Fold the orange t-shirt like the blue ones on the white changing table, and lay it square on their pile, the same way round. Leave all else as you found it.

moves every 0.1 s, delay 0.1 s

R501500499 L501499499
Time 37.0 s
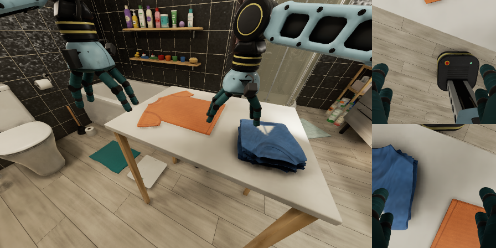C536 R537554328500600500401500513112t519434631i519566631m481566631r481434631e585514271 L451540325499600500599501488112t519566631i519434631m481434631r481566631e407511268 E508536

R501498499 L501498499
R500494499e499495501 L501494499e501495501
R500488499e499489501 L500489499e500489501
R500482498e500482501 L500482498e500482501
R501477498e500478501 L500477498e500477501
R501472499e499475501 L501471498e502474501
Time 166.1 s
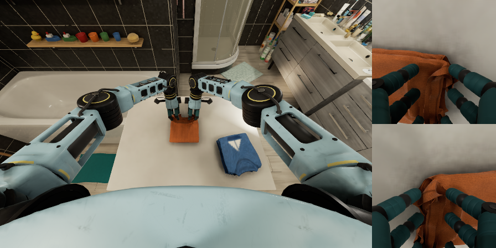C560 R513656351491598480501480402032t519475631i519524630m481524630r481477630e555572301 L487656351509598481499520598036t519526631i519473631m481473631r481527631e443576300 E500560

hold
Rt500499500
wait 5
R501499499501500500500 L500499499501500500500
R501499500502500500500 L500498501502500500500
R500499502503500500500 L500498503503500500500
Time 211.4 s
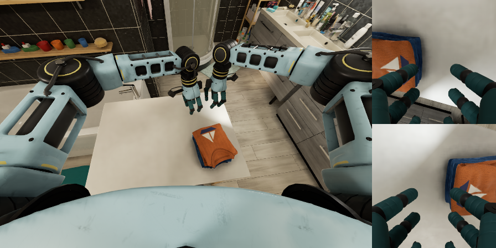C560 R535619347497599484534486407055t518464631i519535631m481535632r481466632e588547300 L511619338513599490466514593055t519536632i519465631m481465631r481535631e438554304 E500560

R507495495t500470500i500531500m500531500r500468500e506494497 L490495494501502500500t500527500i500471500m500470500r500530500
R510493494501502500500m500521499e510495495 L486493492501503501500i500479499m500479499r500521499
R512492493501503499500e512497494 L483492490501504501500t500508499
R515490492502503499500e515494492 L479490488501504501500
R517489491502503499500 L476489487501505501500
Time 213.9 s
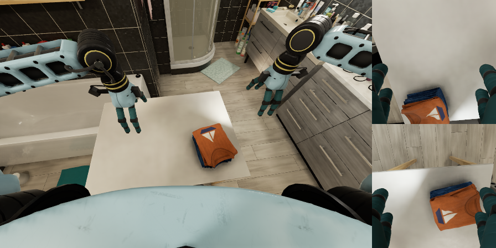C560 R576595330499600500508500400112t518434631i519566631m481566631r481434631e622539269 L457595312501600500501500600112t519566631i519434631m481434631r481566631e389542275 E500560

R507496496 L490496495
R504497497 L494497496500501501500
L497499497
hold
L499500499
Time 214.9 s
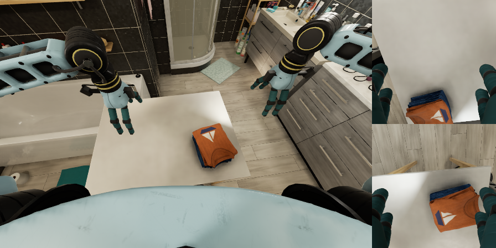C560 R578594329500600500507500400112t518434631i519566631m481566631r481434631e623540267 L454594311500600500503500600112t519566631i519434631m481434631r481566631e387543273 E500560

hold
hold
hold
hold
hold
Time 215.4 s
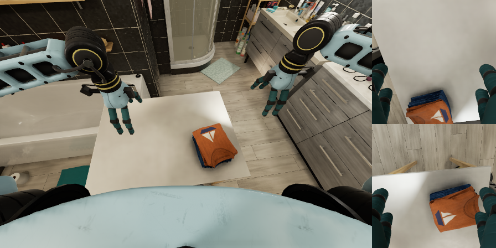C560 R578594329500600500507500400112t518434631i519566631m481566631r481434631e623540267 L454594311500600500503500600112t519566631i519434631m481434631r481566631e387543273 E500560

done
